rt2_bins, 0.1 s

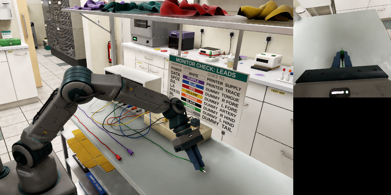R 512 -458 904, 0 -67 -74, -100 1 0, 12. Base. Camera -20 -827 1437, 56 72 -40, 79 -61 1

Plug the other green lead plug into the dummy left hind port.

0 134 142 139 141 129 122 255 128 128 128
